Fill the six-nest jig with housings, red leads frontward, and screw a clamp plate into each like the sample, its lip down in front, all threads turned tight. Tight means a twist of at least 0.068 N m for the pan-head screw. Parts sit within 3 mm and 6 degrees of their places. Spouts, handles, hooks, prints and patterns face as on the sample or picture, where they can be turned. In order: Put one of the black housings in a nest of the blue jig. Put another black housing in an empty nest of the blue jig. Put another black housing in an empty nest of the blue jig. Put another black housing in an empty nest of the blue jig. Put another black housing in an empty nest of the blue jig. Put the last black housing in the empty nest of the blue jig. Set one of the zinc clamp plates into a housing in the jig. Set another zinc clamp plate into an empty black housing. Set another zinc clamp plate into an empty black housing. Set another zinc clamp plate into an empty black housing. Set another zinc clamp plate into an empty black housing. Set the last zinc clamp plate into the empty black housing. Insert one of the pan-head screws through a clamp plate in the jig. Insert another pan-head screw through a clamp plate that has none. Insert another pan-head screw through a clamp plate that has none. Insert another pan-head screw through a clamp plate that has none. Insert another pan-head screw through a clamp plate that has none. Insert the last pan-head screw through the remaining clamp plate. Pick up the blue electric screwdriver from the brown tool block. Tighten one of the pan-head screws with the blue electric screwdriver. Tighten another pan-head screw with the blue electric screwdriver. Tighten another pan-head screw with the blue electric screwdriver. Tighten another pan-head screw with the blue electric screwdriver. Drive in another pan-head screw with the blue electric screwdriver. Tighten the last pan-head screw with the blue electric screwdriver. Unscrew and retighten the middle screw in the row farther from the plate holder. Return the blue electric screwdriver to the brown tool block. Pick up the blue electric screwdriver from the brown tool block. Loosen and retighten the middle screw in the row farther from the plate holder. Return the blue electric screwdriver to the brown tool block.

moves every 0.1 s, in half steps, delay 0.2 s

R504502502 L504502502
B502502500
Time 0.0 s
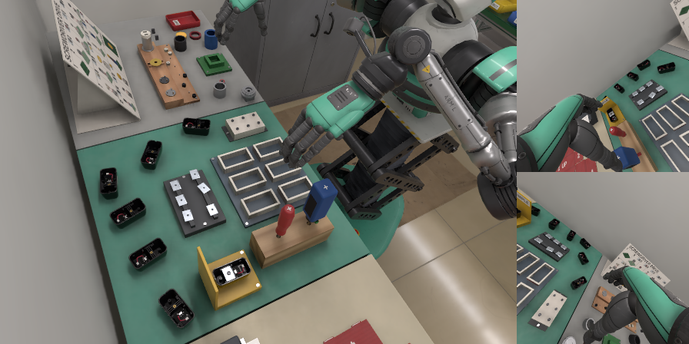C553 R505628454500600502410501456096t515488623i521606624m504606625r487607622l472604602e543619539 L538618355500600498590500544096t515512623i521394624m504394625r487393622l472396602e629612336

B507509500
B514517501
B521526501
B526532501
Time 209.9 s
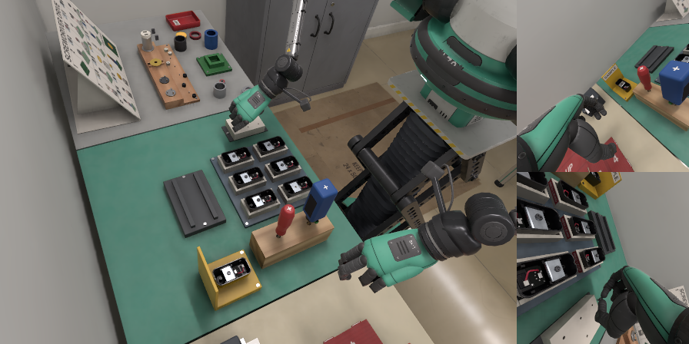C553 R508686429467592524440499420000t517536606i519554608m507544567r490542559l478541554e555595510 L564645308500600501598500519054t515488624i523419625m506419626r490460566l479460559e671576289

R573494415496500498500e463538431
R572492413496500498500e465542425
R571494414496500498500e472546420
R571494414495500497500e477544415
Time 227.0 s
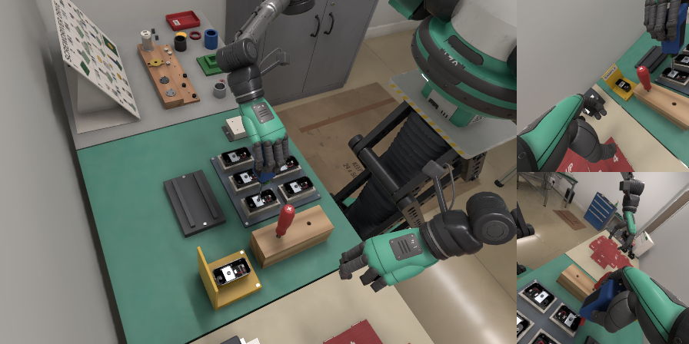C553 R522646370507599490555487418036t515520624i522571625m504571625r488569622l473567609e537602471 L564645308499600501598500519054t515488624i523419625m506419626r490460566l479460559e671576289

R500516504501502498500
hold
R504516506500502500500
R505516504500502500500
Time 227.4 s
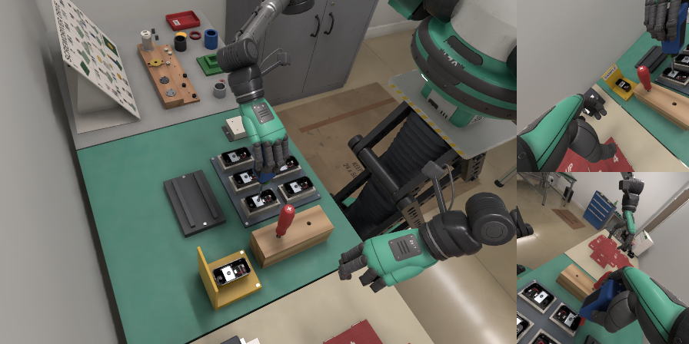C553 R522646370507599490554488417036t515520624i522571625m504571625r488569622l473567609e537602471 L564645308500600501598500519054t515488624i523419625m506419626r490460566l479460559e671576289

hold
R502514501503502499500
R502514501503504499500
R504516502
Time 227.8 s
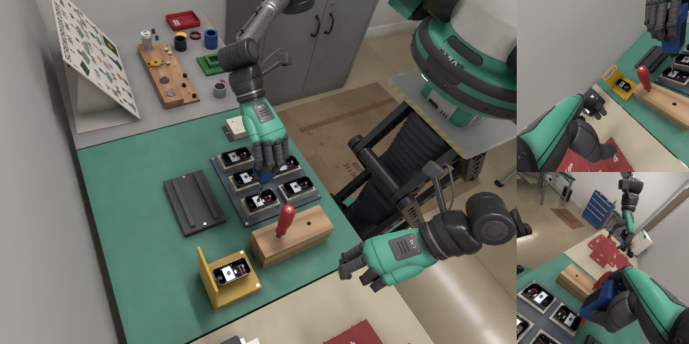C553 R522647370507599490553487416036t515520624i522571625m504571625r488569622l473567609e537603472 L564645308500600501598500519054t515488624i523419625m506419626r490460566l479460559e671576289

R504516506500502500500
R504516506
hold
R501516503501502498500
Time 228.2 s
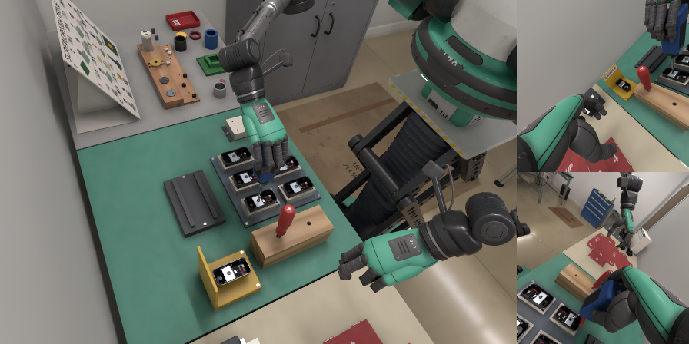C553 R522647370507599490552488415036t515520624i522571625m504571625r488569622l473567609e537602472 L564645308500600501598500519054t515488624i523419625m506419626r490460566l479460559e671576289

hold
hold
hold
hold
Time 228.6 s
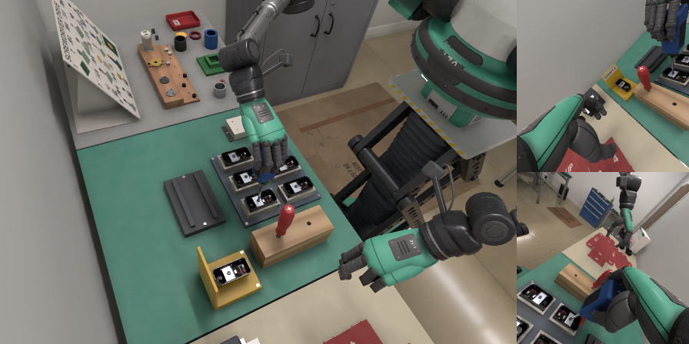C553 R522647370507599490551487415036t515520624i522571625m504571625r488569622l473567609e538603472 L564645308500600501598500519054t515488624i523419625m506419626r490460566l479460559e671576289

R503514504
R505512503502502501500
hold
R505510504500502500500
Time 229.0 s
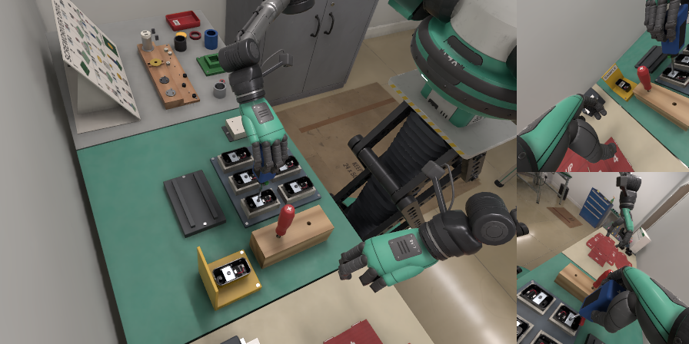C553 R522647370507599490551488415036t515520624i522571625m504571625r488569622l473567609e538603472 L564645308500600501598500519054t515488624i523419625m506419626r490460566l479460559e671576289

hold
R501510503501502498500
hold
R503510504500502500500
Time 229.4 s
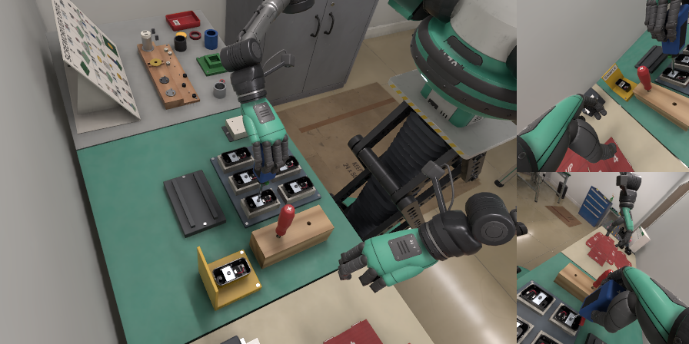C553 R522647370507599490550488414036t515520624i522571625m504571625r488569622l473567609e538603473 L564645308500600501598500519054t515488624i523419625m506419626r490460566l479460559e671576289

R505510503500504500500
hold
R503510504
R502510505500502500500
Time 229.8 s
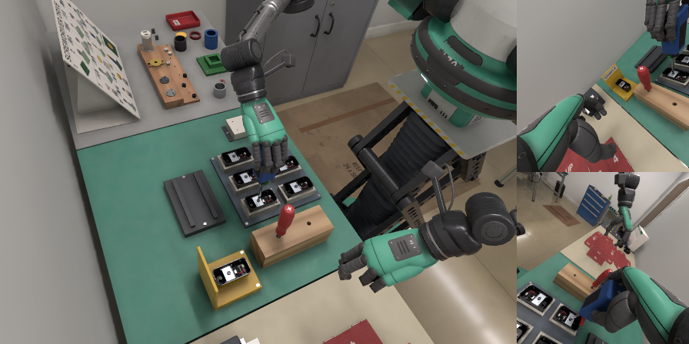C553 R522647370507599490548488413036t515520624i522571625m504571625r488569622l473567609e538603473 L564645308500600501598500519054t515488624i523419625m506419626r490460566l479460559e671576289

hold
R503508504500502500500
hold
R504510500502502501500
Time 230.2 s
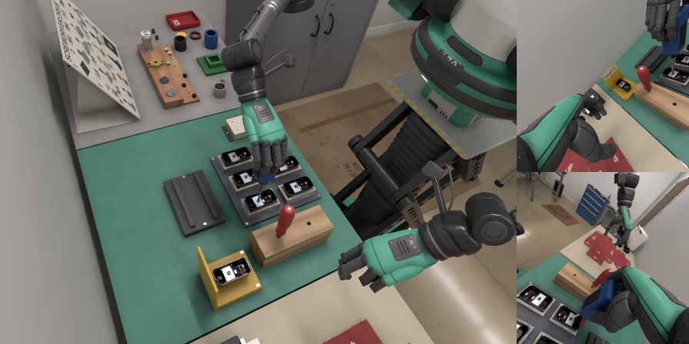C553 R522647370507599489547487413036t515520624i522571625m504571625r488570622l473567609e538603474 L564645308500600501598500519054t515488624i523419625m506419626r490460566l479460559e671576289

R504510500502504501500
hold
hold
hold
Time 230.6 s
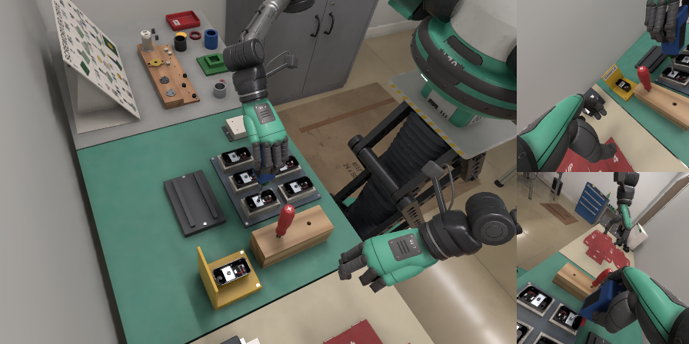C553 R522647370506599490546488412036t513520624i522570625m505572625r488570622l473567609e538603474 L564645308500600501598500519054t515488624i523419625m506419626r490460566l479460559e671576289

R501510503501502498500t507542483i498477492m500487495r501492498
hold
R504500502500500500500 L502502501
Rt510543483i499478493r501492498
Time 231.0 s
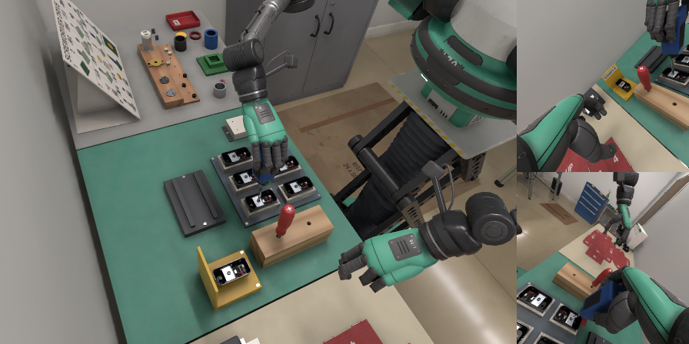C553 R522647370506599490546488412036t510520624i521569625m505572625r488571622l473567609e538603474 L564645308500600501598500519054t515488624i523419625m506419626r490460566l479460559e671576289

hold
L504500502
Rt512544483
hold
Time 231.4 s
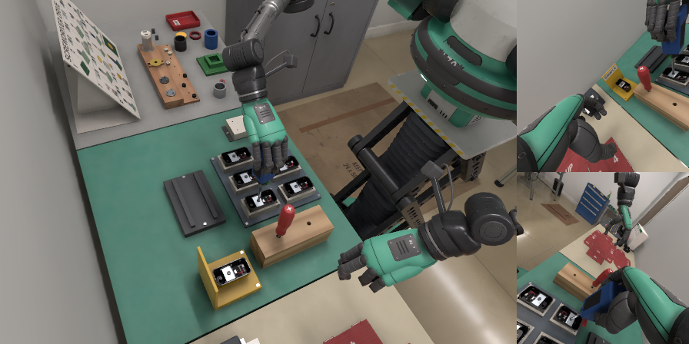C553 R522647370506599490547488412036t510519624i521569625m505572625r488572622l473567609e538603474 L563645308500600501598500519054t515488624i523419625m506419626r490460566l479460559e671576289

Rt513544483
R502500501500496500500
R502500501500484500500
R501500503498474499500
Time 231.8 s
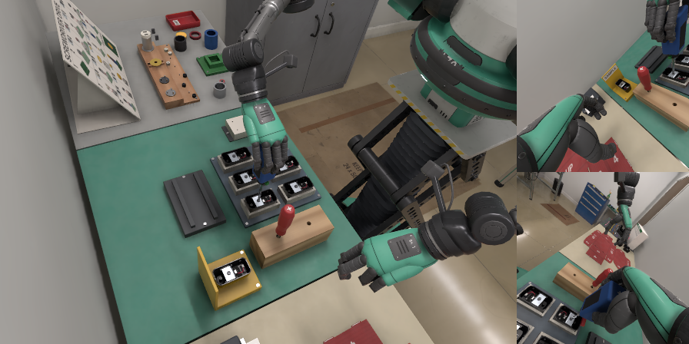C553 R522647370506599490547488412036t514519624i521570625m505571625r488570622l473567609e538603473 L563645308500600501598500519054t515488624i523419625m506419626r490460566l479460559e671576289

R501498503498470499500
R501498503500468500500
R505500503499468502500t503543483i499476492m500489497
R505498503499472502500
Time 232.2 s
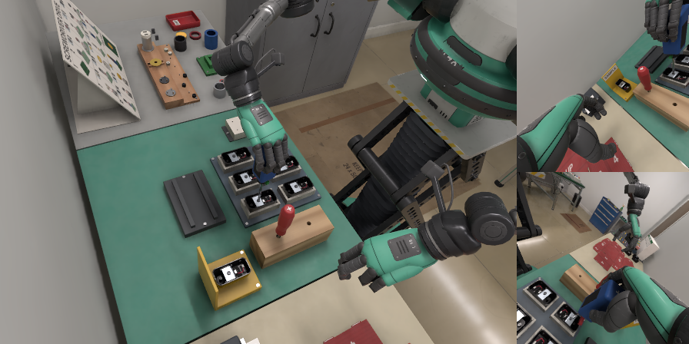C553 R522647370509599491563488423035t520520625i520571625m504570625r488567621l473567609e537603468 L563645308500600501598500519054t515488624i523419625m506419626r490460566l479460559e671576289

R503496504500476500500t498542483i500474492
R503492504500482500500
R502486501500488500500
R501486503500492500500t498542483i500474491
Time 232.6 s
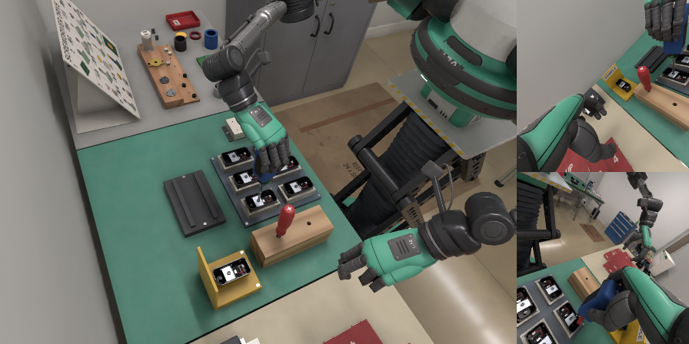C553 R522647370510599493577488438035t521520624i520571625m504570625r488567621l473567609e536603462 L563645308500600501598500519054t515488624i523419625m506419626r490460566l479460559e671576289

hold
R505498504t497542483
hold
hold
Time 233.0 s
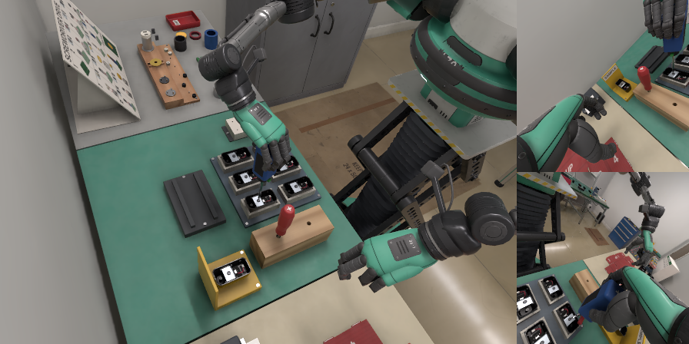C553 R521645370511599493580488442035t520520624i519571625m504570625r488567621l473567609e536602459 L563645308500600501598500519054t515488624i523419625m506419626r490460566l479460559e671576289

R502496501500502500500
R504494502500506500500
R504494502500516500500t498542483m501488496
R504496500502528501500e499496506
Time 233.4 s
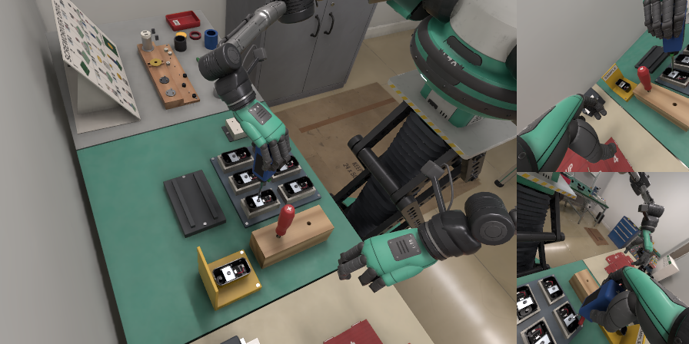C553 R521644370511599493580488441035t518520624i519571625m504570625r488568621l473567609e536601459 L563645308500600501598500519054t515488624i523419625m506419626r490460566l479460559e671576289

R504496500500536500500
R504496500500538500500
R505498503500530500500
R508498502499520502500
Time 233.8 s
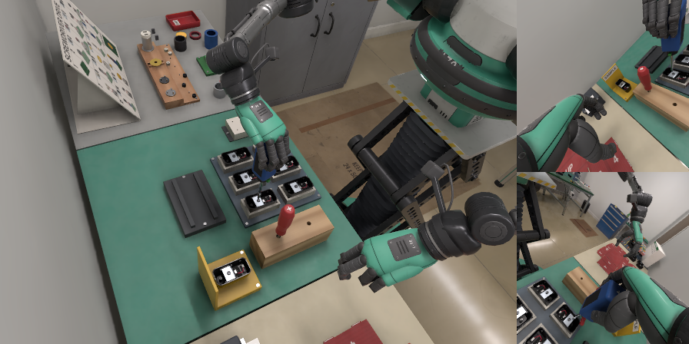C553 R521644370509599492565488425036t515520624i520571625m504571625r488569622l473567609e536601465 L563645308500600501598500519054t515488624i523419625m506419626r490460566l479460559e671576289

hold
R504500500500502500500
R502498501
hold
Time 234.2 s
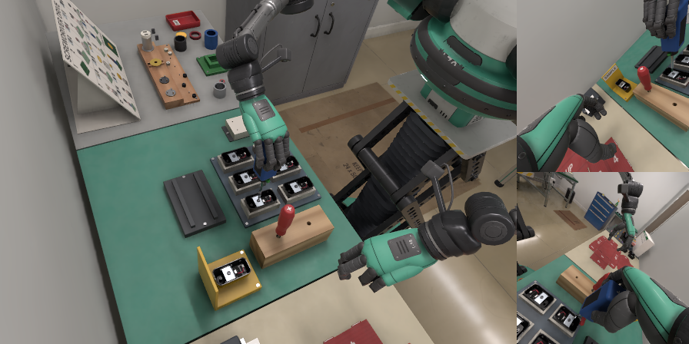C553 R522644370508599491556488418036t515520624i520571625m504571625r488570622l473567609e537602470 L563645308500600501598500519054t515488624i523419625m506419626r490460566l479460559e671576289

hold
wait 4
R503502504
R504506506
R504510506
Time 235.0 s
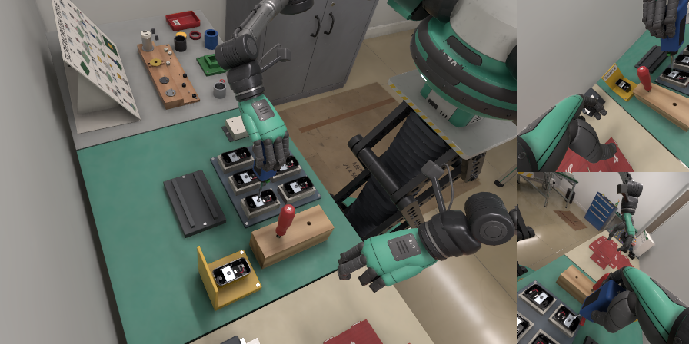C553 R522644369508599491556488418036t515520624i520571625m504571625r488570622l473567609e537602470 L563645308500600501598500519054t515488624i523419625m506419626r490460566l479460559e671576289

R503514504
R504516502
R504516502
R504514502
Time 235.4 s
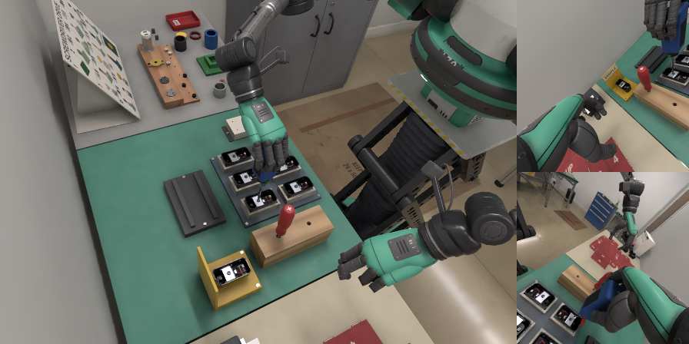C553 R522646370508599491556488418036t515520624i520571625m504571625r488570622l473567609e537603470 L563645308500600501598500519054t515488624i523419625m506419626r490460566l479460559e671576289

R503514504500502500500
R503512504i500476492m500487495
Rt510543484i500479493r501492498
R502500501500500500500t516543484i500482494 L500502500
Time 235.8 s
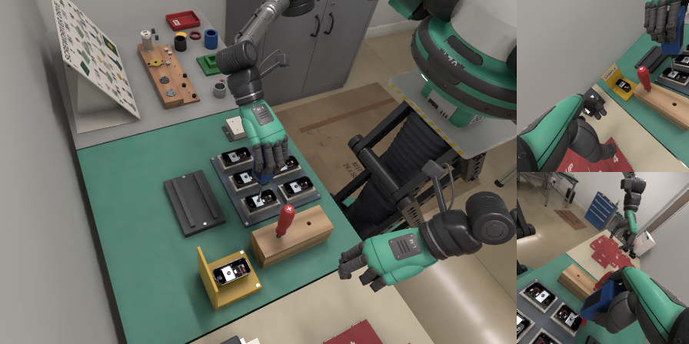C553 R522647370508599491556488418036t508520624i520569625m505572625r488572622l473567609e538603470 L564645308500600501598500519054t515488624i523419625m506419626r490460566l479460559e671576289

Rt522544484i500485495
Rt527544484i499487496m498486495
Rt529545484
Rt530545483r500490497
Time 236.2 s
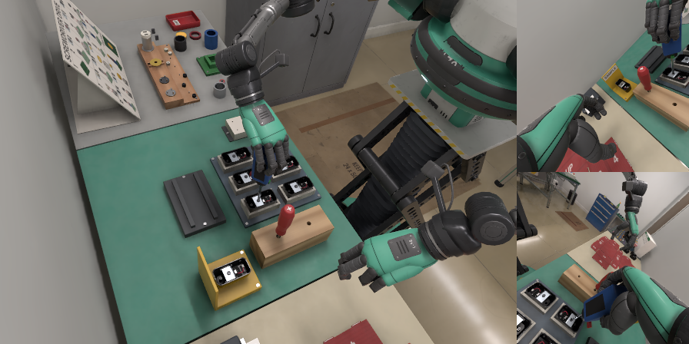C553 R522647370508599491557488419033t497520622i522564624m506572625r488575622l473567609e537603470 L563645308500600501598500519054t515488624i523419625m506419626r490460566l479460559e671576289

R501500503500500500500
R501500503500488500500t530546482i498486495m497485495r500491498
R499498502500478500500
R503500504499472502500
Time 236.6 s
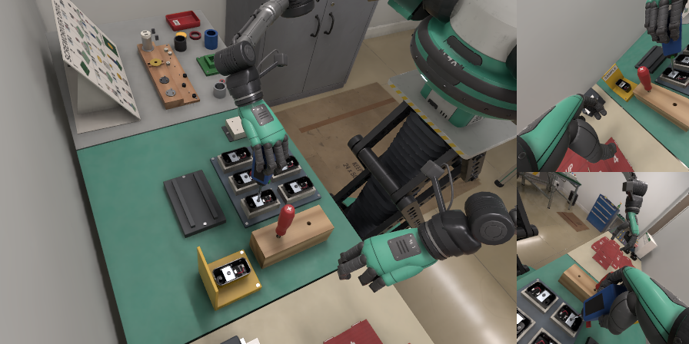C553 R522647370509599491559488420034t500519623i522565624m506572625r488572622l473567609e537603469 L563645308500600501598500519054t515488624i523419625m506419626r490460566l479460559e671576289

R504500502499470502500t526546481i498483494
R502500501500472500500
R504500502500472500500i498479493
R504500502500470500500
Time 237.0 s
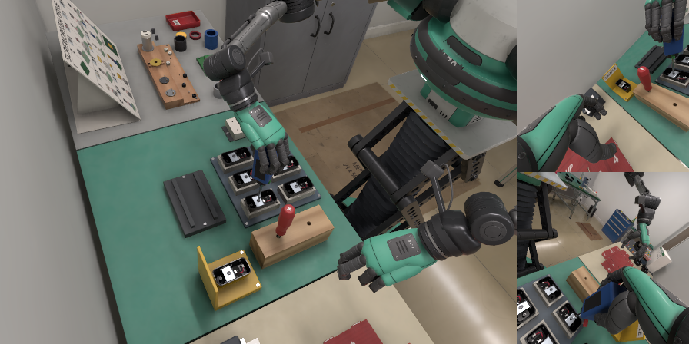C553 R521647370510599493576488436036t509519624i522568625m504572625r487570622l473567609e537603462 L563645308500600501598500519054t515488624i523419625m506419626r490460566l479460559e671576289

R505500504500470500500t517544481
R505500503502470501500
R505500503502470501500t511543482i499475492m500487496r501498500
R503498504500476500500
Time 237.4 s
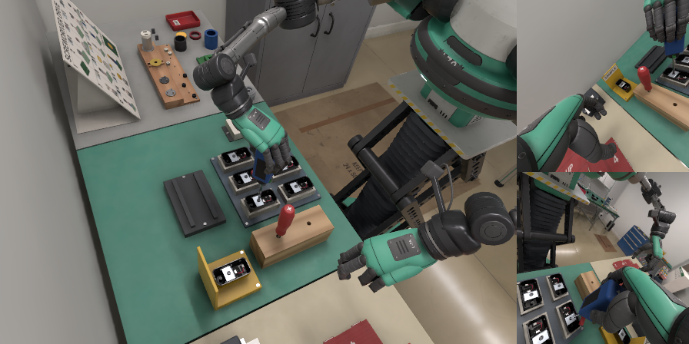C553 R521647370512599496589487456036t519520624i521571625m503571625r487567621l473567609e536601453 L563645308500600501598500519054t515488624i523419625m506419626r490460566l479460559e671576289

R503494504500484500500t504542483i499474491m500489496
R504488502502490501500
R505484503502494501500t501541483r500499500
Rt500541483i500473491
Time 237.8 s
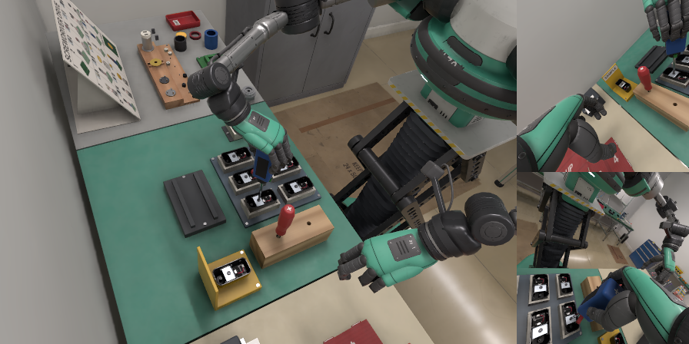C553 R521647370513599498596487475034t525521624i521572626m503569625r488564621l473567609e537600445 L563645308500600501598500519054t515488624i523419625m506419626r490460566l479460559e671576289

hold
R505496504t498541483
hold
Rt497541483m502489496r501499500
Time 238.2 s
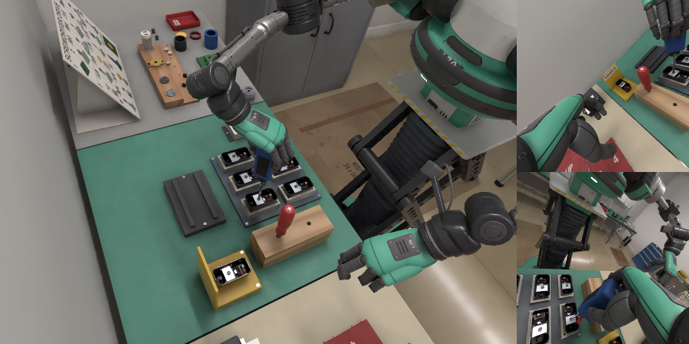C553 R521645370513599499597487478034t524521624i519572625m502569625r487564621l473567609e537599443 L563645308500600501598500519054t515488624i523419625m506419626r490460566l479460559e671576289

R505502503
R505508504500496500500t496541484r501498500
R505508504500482500500
R505504503502474501500
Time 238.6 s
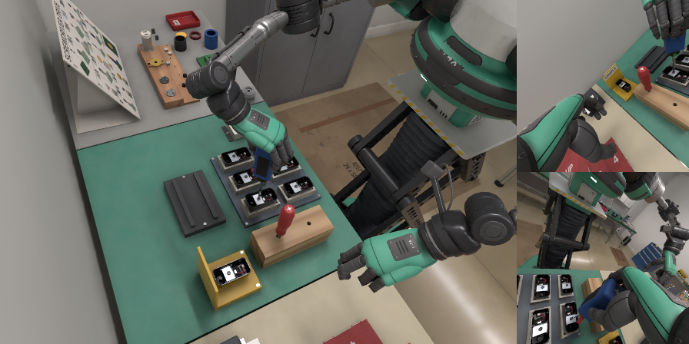C553 R521645370513599499597487477035t523521624i519572625m503570625r487565621l473567609e537599443 L563645308500600501598500519054t515488624i523419625m506419626r490460566l479460559e671576289

R510500503501476503500t496541483
R510496507499482502500
R505490507500490500500
R506486505
